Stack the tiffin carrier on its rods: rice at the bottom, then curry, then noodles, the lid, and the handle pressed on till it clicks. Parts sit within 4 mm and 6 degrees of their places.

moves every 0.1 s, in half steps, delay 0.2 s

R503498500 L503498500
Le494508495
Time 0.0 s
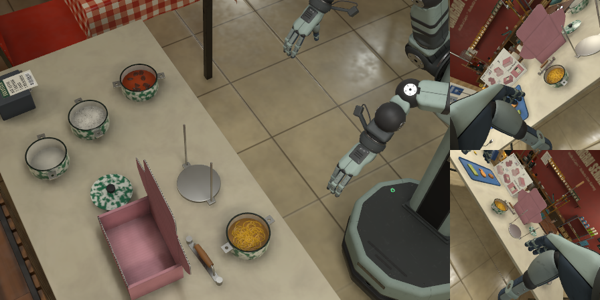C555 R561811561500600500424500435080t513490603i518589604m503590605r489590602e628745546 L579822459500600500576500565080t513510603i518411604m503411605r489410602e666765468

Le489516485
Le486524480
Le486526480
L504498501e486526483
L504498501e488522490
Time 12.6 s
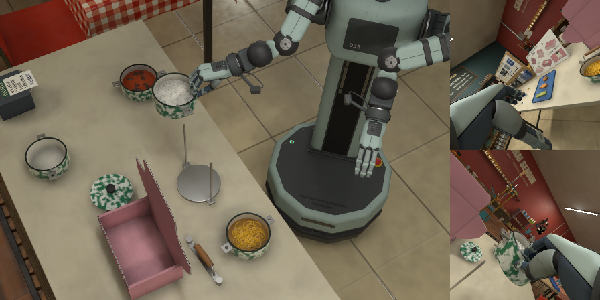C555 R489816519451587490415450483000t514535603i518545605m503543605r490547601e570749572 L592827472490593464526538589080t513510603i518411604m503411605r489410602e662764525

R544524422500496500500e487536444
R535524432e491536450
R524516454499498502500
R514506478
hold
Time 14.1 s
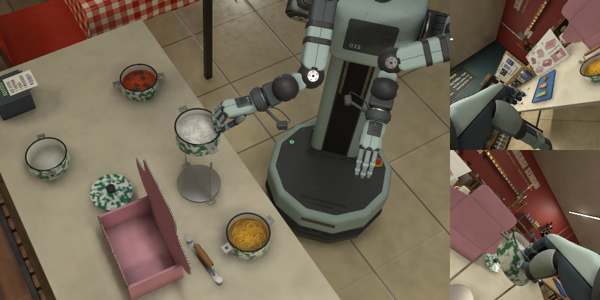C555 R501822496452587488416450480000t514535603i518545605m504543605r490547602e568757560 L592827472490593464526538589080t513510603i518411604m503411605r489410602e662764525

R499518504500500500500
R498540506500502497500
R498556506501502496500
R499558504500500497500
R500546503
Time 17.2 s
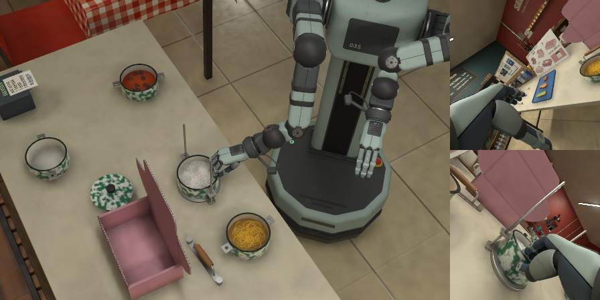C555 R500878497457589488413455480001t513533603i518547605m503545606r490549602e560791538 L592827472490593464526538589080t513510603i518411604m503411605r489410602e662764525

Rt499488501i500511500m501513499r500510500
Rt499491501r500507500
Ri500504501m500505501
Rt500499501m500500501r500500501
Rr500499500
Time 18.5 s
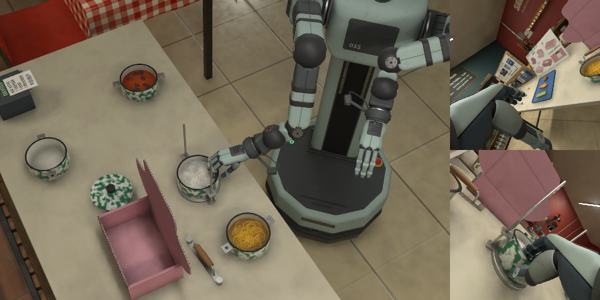C555 R500876497457590488413456480022t513522605i518557605m504557605r490557602e560790539 L592827472490593464526537589080t513510603i518411604m503411605r489410602e662764525

R496448541500514500500
R491452566502522501500
R485456585502528501500
R476460593502530501500
R468460589502528501500
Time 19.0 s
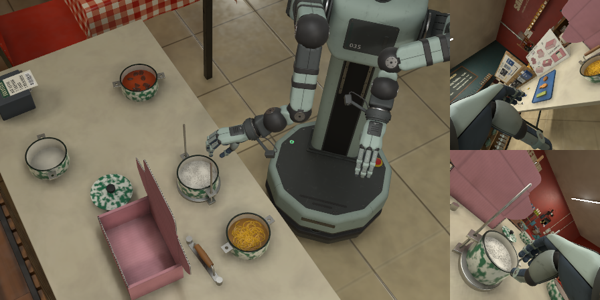C555 R497861514455589497411455497022t513522605i518557605m504557605r490557602e560776545 L592827472490593464526538589080t513510603i518411604m503411605r489410602e662764525

R459464578502530501500
R451466569502532501500
R442468564502532501500
R431468565502534501500
R425466565502532501500
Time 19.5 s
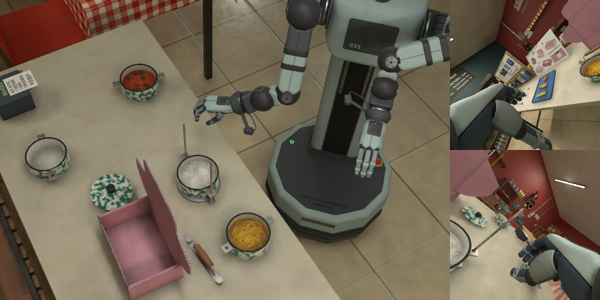C555 R485853533455589510413454520022t513522605i518557605m504557605r490557602e553769551 L592827472490593464526538589080t513510603i518411604m503411605r489410602e662764525

R423466565502532501500
R425466565502532501500
R425466565502532501500
R425466565502532501500
R427468566502532501500
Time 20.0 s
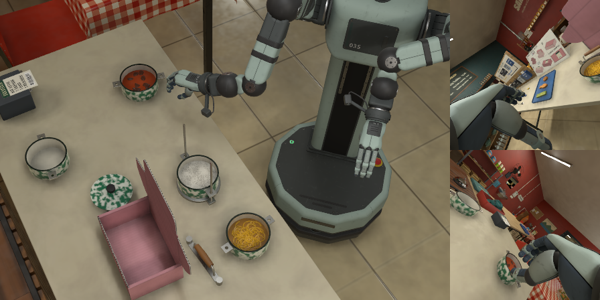C555 R464844551460588524424453545022t513522605i518557605m504557605r490557602e540768556 L592827472490593464526538589080t513510603i518411604m503411605r489410602e662764525

R432476560500534503500
R442488553500536503500
R447500547502536501500
R453516542502536501500
R458542540502536501500
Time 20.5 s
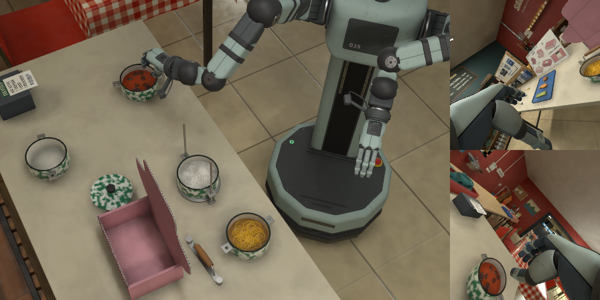C555 R446840567470588537443452567022t513522605i518557605m504557605r490557602e528778556 L592827473490593464526538589080t513510603i518411604m503411605r489410602e662764525

R463568537502534501500
R472588526502534501500
R485594514500534503500e476672503
R496584505500526503500
R506560502500518500500
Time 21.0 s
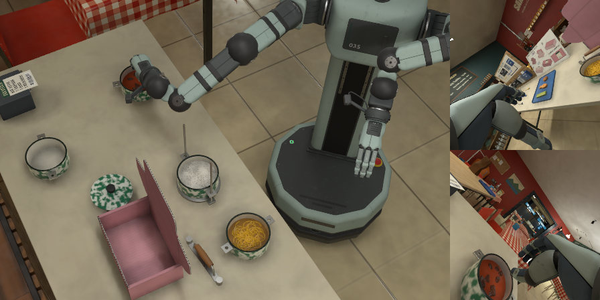C555 R437859574483587546470451582022t513522605i518557605m504557605r490557602e516815553 L592827472490593464526538589080t513510603i518411604m503411605r489410602e662764525

R507530504
R506506502
hold
R503498503500502500500
R503498503
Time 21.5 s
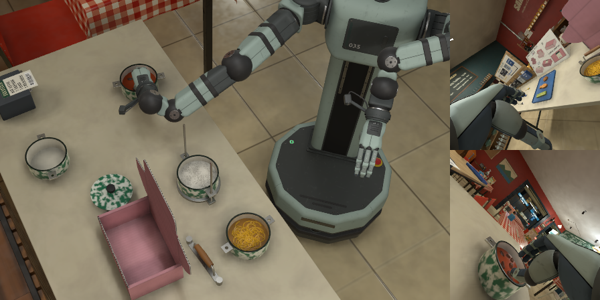C555 R437867574487587548477450584022t513522605i518557605m504557605r490557602e514827557 L592827473490593464526538589080t513510603i518411604m503411605r489410602e663764525

hold
hold
hold
R506496502
R509496502
hold
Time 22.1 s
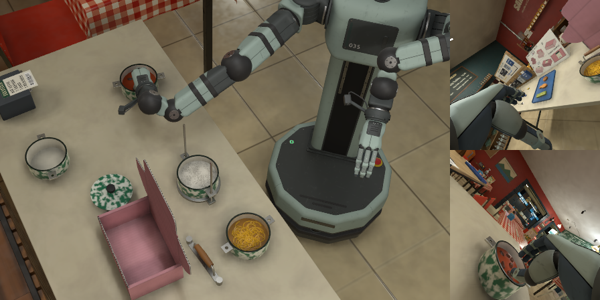C555 R437867574487587548478450584022t513522605i518557605m504557605r490557602e514827557 L592827472490593464526538589080t513510603i518411604m503411605r489410602e662764525

hold
R503498503
hold
R504506501
R505522497
R505534497
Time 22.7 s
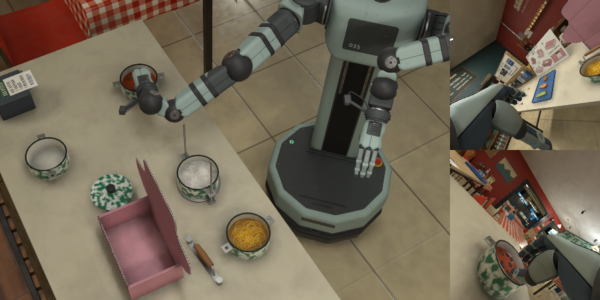C555 R437868574487587548478450584022t513522605i518557605m504557605r490557602e514827557 L592827472490593464526538589080t513510603i518411604m503411605r489410602e662764525

R503538500
R503536503t500505500i500496500m500497500r500497500
R505528504t500506500i500495500m500495500r500496500
R504516501t500506500i500494500r500496500
Rt500506500i500494500m500495500r500496500
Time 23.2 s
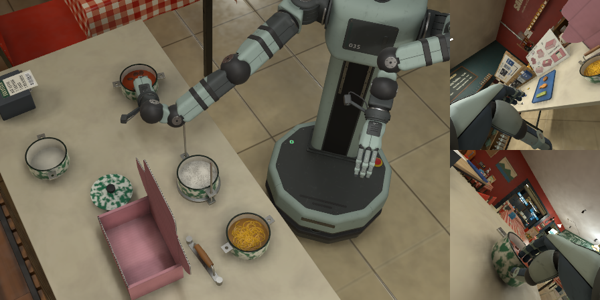C555 R437878573487587549478450584016t513525605i518554606m504554605r490555602e514834560 L592827472490593464526538589080t513510603i518411604m503411605r489410602e662764525

Rt500506500i500494500m500495500r500496500
Rt500506500i500494500m500495500r500498500
R506498502t500506499i500499499m500495500r500501500
Rt500503499m500495500
R504498501t500501499m500495500
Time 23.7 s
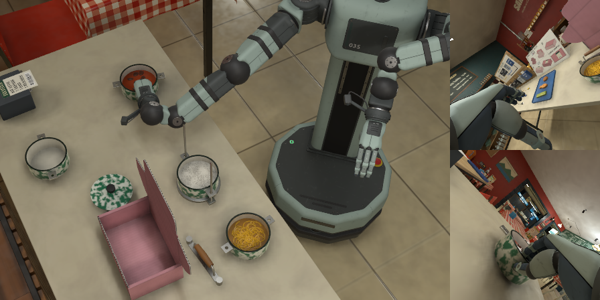C555 R438879573487587548478450584003t513532605i518549606m504547605r490552602e513835560 L592827473490593464526538589080t513510603i518411604m503411605r489410602e662764525

Rt502519492i499486495m500495497r500498499
Rt505535479i498476489m501490493r500495498
Rt508544466i498470483m501486490r500493498
hold
R503486503m500485491
R505468504t507540468i498470482r501494498
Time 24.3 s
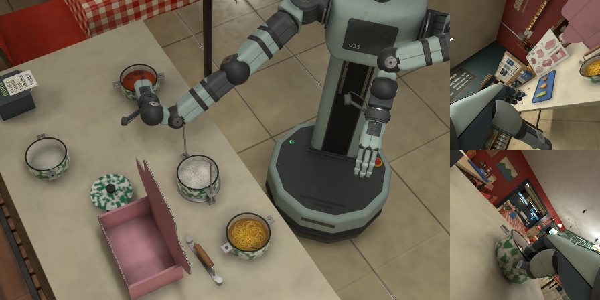C555 R438879573487587548477450584000t514537603i518547605m504546605r489551602e513835560 L592827472490593464526537589080t513510603i518411604m503411605r489410602e662764525

R506452502502494501500t506540468e507474482
R507444501502488501500
R506436502500480503500
R506426505502474501500e509390474
R514416499504470501500e520354483
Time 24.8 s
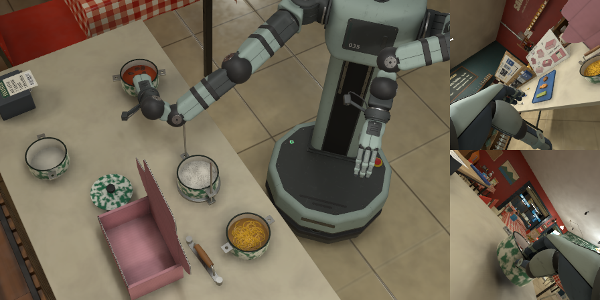C555 R437870573484587546472451583000t515537603i517548605m504545605r490548601e515823555 L592827472490593464526538589080t513510603i518411604m503411605r489410602e663764525

R525410487504464501500e535348490
R530414478503464503500e543372502
R532434475500464503500t504539469m501486491e540400508
R533452471502464501500
R540456460504464501500
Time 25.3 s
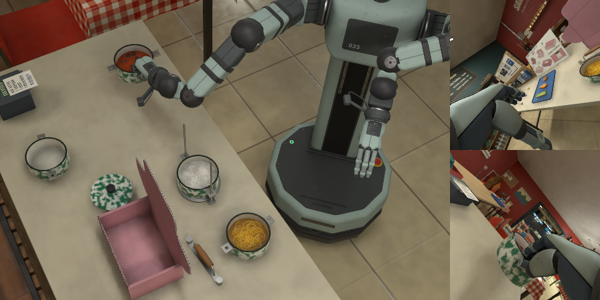C555 R441849569470587539448450569000t515538603i517548605m504545605r490548601e524784555 L592827473490593464526538589080t513510603i518411604m503411605r489410602e663764525

R549452452503464503500
R554450449502464501500
R553450451502464501500
R552452452502464501500
R552452452502464501500
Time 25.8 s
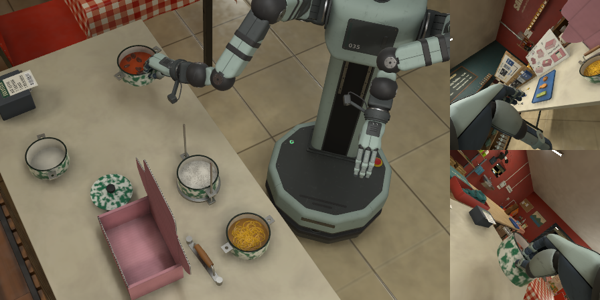C555 R453837556458586527427450547000t515538603i517548605m503545605r490548601e538766559 L592827472490593464526537589080t513510603i518411604m503411605r489410602e662764525

R550452451502466501500
R550452451502464501500t503539470i498469481m501486490
R550454454502464501500
R549458455500464500500
R544464458500464500500
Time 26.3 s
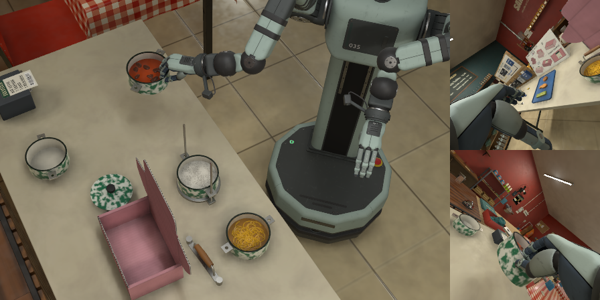C555 R466825542451586511416450518000t514537603i517548605m504545605r490548601e551754568 L592827472490593464526537589080t513510603i518411604m503411605r489410602e662764525

R541470461500464503500
R538476464500464503500
R540480463500466500500
R550482451500464500500
R559488440500464503500
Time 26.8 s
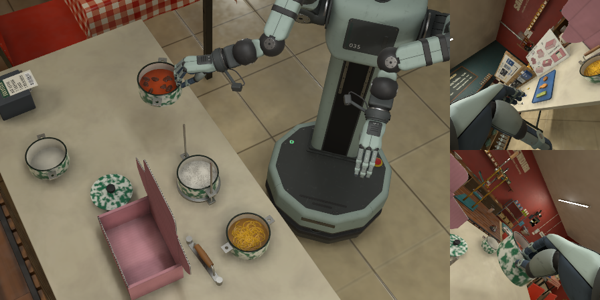C555 R478818528451587493414450486000t514537603i518548605m504545605r490548601e557747578 L592827472490593464526537589080t513510603i518411604m503411605r489410602e662764525

R563496436500464503500
R563504436500464500500
R561512439500464500500
R553516448499468502500t502539471r500495498
R540516460499474502500
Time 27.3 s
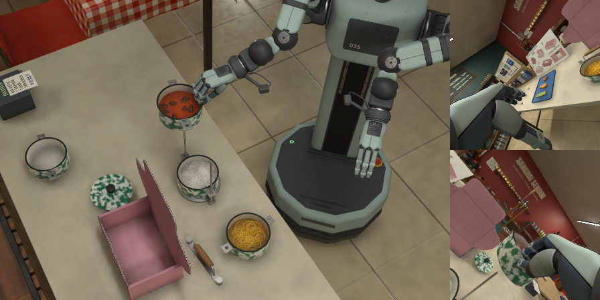C555 R494818510457587477425451457000t514537603i518548605m504545605r490548601e560746580 L592827472490593464526537589080t513510603i518411604m503411605r489410602e662764525

R528510474499480502500
R515502489
hold
hold
hold
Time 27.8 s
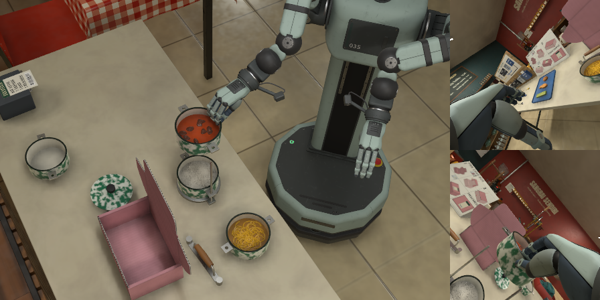C555 R500822503461587470432451446000t514537603i518548605m504545605r490548601e558746578 L592827472490593464526537589080t513510603i518411604m503411605r489410602e662764525

R503494503497500503500
hold
hold
hold
hold
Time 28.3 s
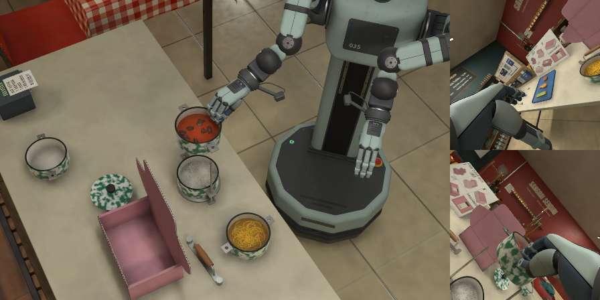C555 R500821503460586470432450447000t514537603i518548605m504545605r490548601e559746578 L592827472490593464526538589080t513510603i518411604m503411605r489410602e662764525

hold
R500498503
hold
R500496503t502538471m500485490r501495498
hold
hold
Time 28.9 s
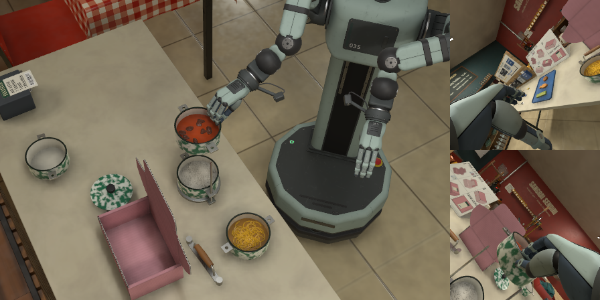C555 R500822503460587470432450447000t514537603i518548605m504545605r490548601e558747578 L592827472490593464526537589080t513510603i518411604m503411605r489410602e662764525

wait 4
Rt501538472
R503496503
R503512503498500499500
R502534501497500497500
R500550500497500497500
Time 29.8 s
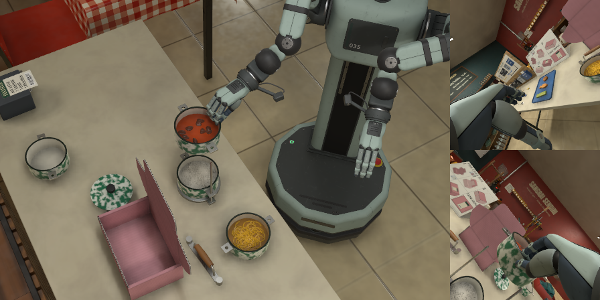C555 R500823503461587470431450447000t513537603i517548605m504545605r490548601e558747577 L592827472490593464526538589080t513510603i518411604m503411605r489410602e662764525

R499558502498500496500
R500552503
R503536503
R505526504
R505522504
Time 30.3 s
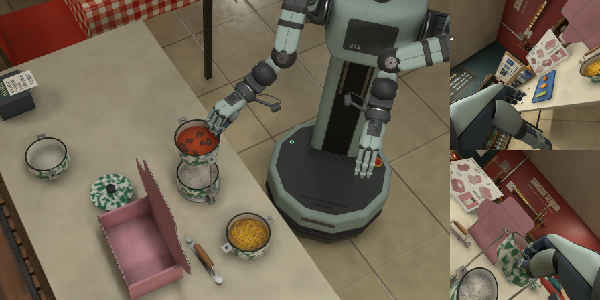C555 R499838503464588469430452447000t513537603i517548605m504545605r490548601e554753568 L592827472490593464526537589080t513510603i518411604m503411605r489410602e662764525

R503514503
hold
R503496503
hold
hold
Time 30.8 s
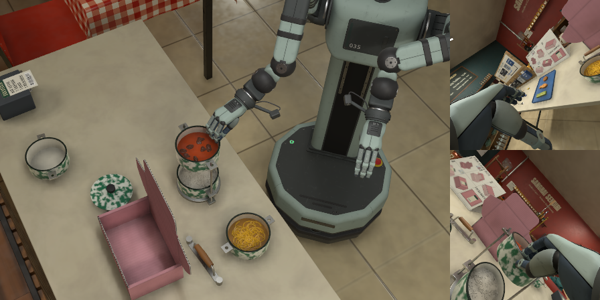C555 R500842503464588469430452447000t513537603i517548605m504545605r490548601e554755565 L592827472490593464526537589080t513510603i518411604m503411605r489410602e662764525

hold
R502518501
R502544501
R502566501497502500500
R502576501
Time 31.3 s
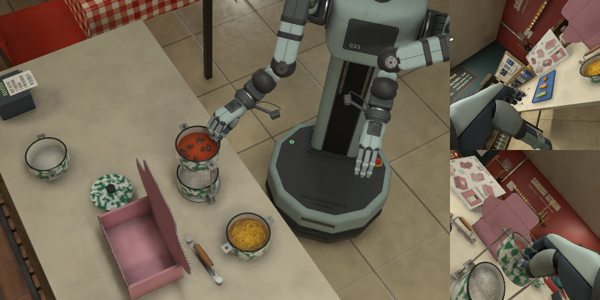C555 R500845503464588469430452447000t513537603i517548605m504545605r490548601e553758561 L592827473490593464526538589080t513510603i518411604m503411605r489410602e662764525

R502568504497500500500
R502548504
R502532504
R503526503t501530482i498476487m501488492
Rt499511496i500491497m500496498r500498499
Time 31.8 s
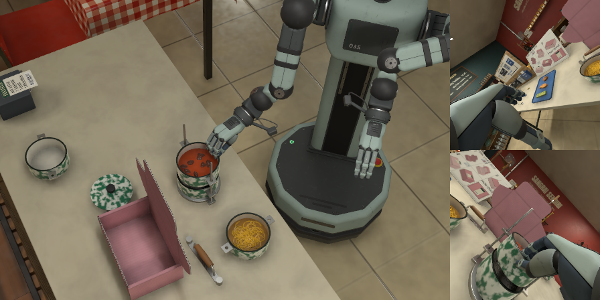C555 R499863503464588468429452448000t513537603i517548605m504545605r490548601e551771550 L592827472490593464526537589080t513510603i518411604m503411605r489410602e662764525

R503502503t500499500i500501500m501500500r500501500
Rm501501500
Rt500500499r500501500
Rt499500499i500500499m500501499r500501500
Rt499498499i500502499m500503499r500503500
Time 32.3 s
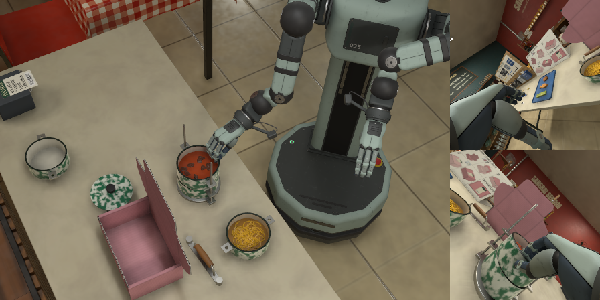C555 R499865503464587467429451449001t514535604i518550606m504546605r490549601e551773548 L592827472490593464526538589080t513510603i518411604m503411605r489410602e662764525

Rt499491500i500506499m500507499r500507500
Rt499486501i500510499m500511500r500511501
Ri500507500m500508501r500508501
Rt500494501i500502501m500504501
Ri500498501r499500500
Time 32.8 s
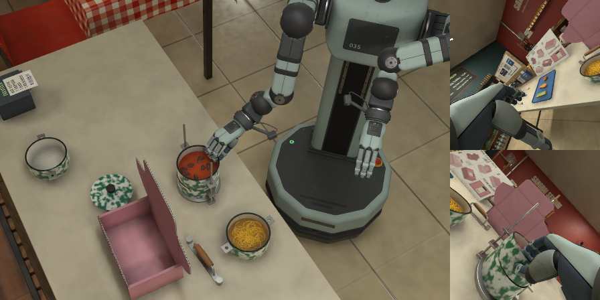C555 R500865503464587467429451448018t513525604i518557605m503555604r490558602e551774548 L592827472490593464526537589080t513510603i518411604m503411605r489410602e662764525

Rr500498500
Rr500497500
hold
hold
R502474501 L506512521
R503452500 L510526540
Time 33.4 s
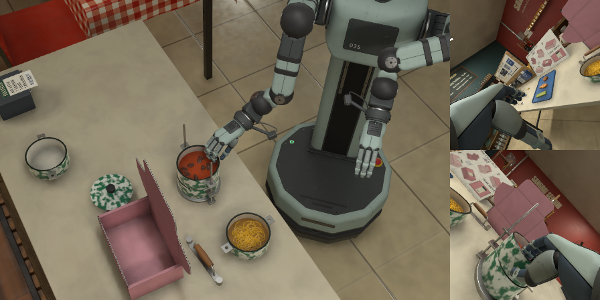C555 R499865503463587467430451448022t513522604i518557606m503557605r490557602e551773548 L592827472490593464526538589080t513510603i518411604m503411605r489410602e662764525

R511452499500494500500 L514538557
R524462494500486500500 L518546565e470490514
R540476484500478500500e499478520 L516542558500498500500e465486520
R553492475499470502500e498488511 L512530544e467488519
R554504468500466503500e495498503 L506516524e482494511
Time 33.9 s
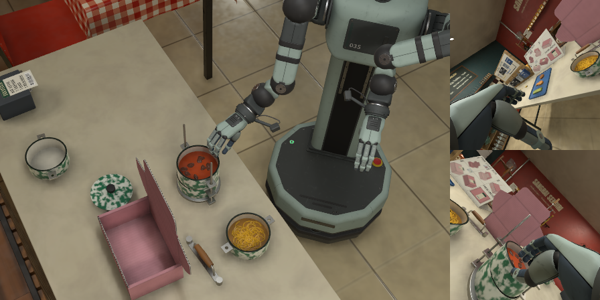C555 R503856501466587465433451444022t513522604i518557606m503557605r490557602e552764555 L595837485490593464526538589080t513510603i518411604m503411605r489410602e656762528

R549508458500466503500 Le496498502
R536512455500466500500
R525514456500466500500
R516516451499466502500
R512520447499468502500
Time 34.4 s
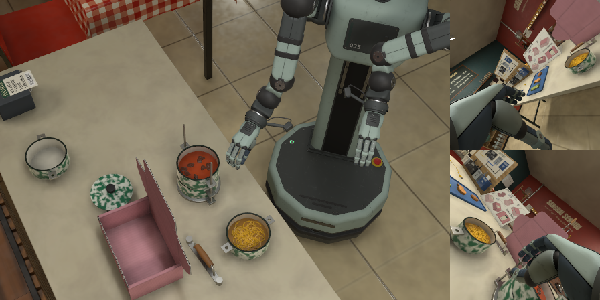C555 R516858490478587456455451425022t513522604i518557606m503557605r490557602e549765555 L596840489490593464525538589080t513510603i518411604m503411605r489410602e654761530

R513520442500466503500
R516520442500466503500
R516520442500466500500
R513520445500468500500
R512516455499472502500
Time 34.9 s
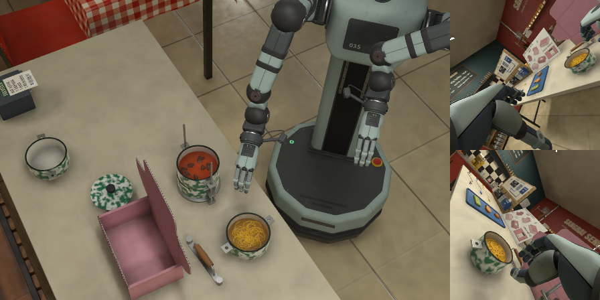C555 R520864473491587451482450415022t513522604i518557606m503557605r490557602e544776548 L596840489490593464525538589080t513510603i518411604m503411605r489410602e654761530

R509512468499480502500
R505504485500490500500
hold
hold
hold
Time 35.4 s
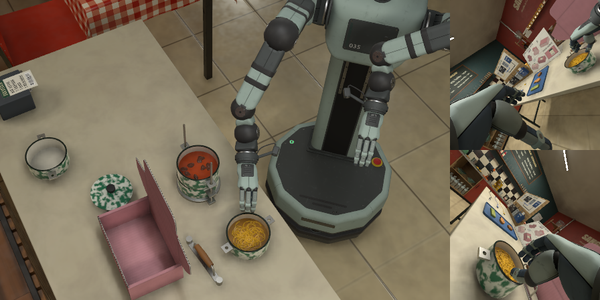C555 R522867464500587450499450413022t513522604i518557606m503557605r490557602e541784545 L596840489490593464525538589080t513510603i518411604m503411605r489410602e654761530

hold
hold
hold
R503498500
L500500503
R502498501
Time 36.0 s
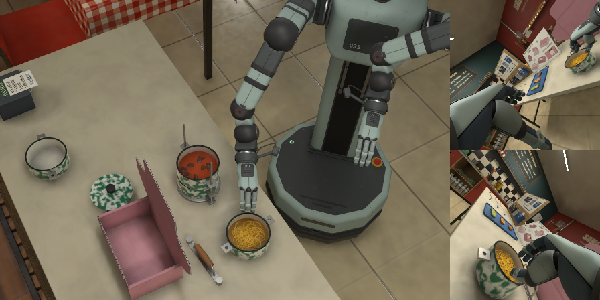C555 R522867464500587450499450413022t513522604i518557606m503557605r490557602e541784545 L596840489490593464525538589080t513510603i518411604m503411605r489410602e654761530

hold
hold
hold
R503516505
R503536508499498502500
R502544504
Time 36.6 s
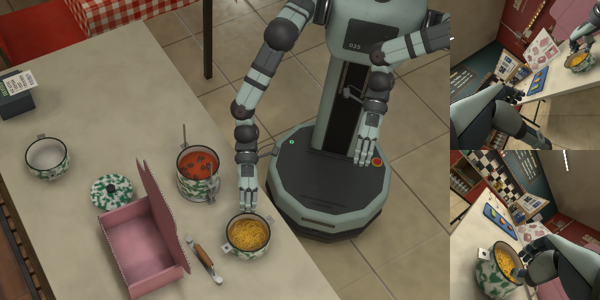C555 R522869464500587451499451413022t513522604i518557606m503557605r490557602e541785545 L596840489490593464525538589080t513510603i518411604m503411605r489410602e653761530

R502544501t500501500i500497500m500499500r500498500
R502536501t500504500i500494500m500496500r500495500
R502526504i500494500
R503512503t500504500i500494500m500495500r500495500
Rt500504500i500494500m500495500r500495500
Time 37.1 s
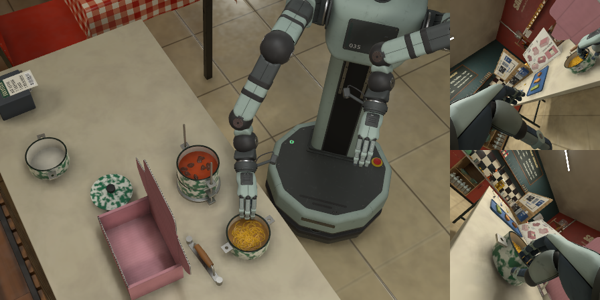C555 R522880464500587450500450413016t513524604i518552606m503554605r490553602e539794542 L596840489490593464525538589080t513510603i518411604m503411605r489410602e653761530

Rt500504500i500494500m500495500r500495500
Rt500504500i500499499m500495500r500500499
Rt500504500m500495500
Rt500504500m500495500r500502500
Rt500504500m500495500
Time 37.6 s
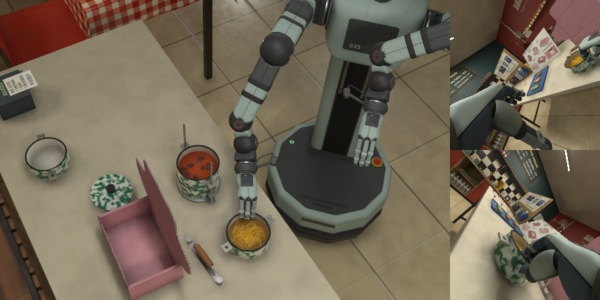C555 R522880464500587450500450413004t513530604i518549605m503546605r490551602e539795542 L596840489490593464525538589080t513510603i518411604m503411605r489410602e653761530

Rt500501500m500499500r500501500
Rt502518492i499490496m500495496r500497499
Rt505534479i499480490m501489493r500495498
R502494501t507542467i499474485m501485490r501494498
R502476501t507539469r501494498
R502458501498502499500t506537471i499474485m500484490r501494498
R503454503497506500500
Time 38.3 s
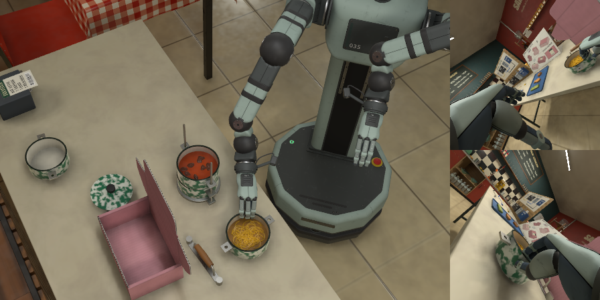C555 R522880464500587451500451413000t514537603i517547604m504545605r490550602e540793542 L596840489490593464525538589080t513510603i518411604m503411605r489410602e653761530

R505454504497512500500i499473484
R504440501497522500500m501486491
R506426500499530502500
R506420502499534502500
R506418502499534502500
